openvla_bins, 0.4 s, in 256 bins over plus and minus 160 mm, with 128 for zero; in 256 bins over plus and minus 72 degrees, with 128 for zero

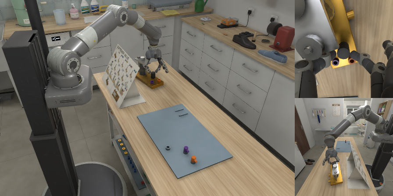R 43 -204 1778, 0 82 57, 96 -15 22, 32, tips 0 -30 175, 30 96 176, 0 25 177, -30 97 176. Base. Camera 936, 0 -82 -57

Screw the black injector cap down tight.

128 117 121 128 128 128 71 128 128 129 128 145 116 128 131 129 128 144 117 128 128 128
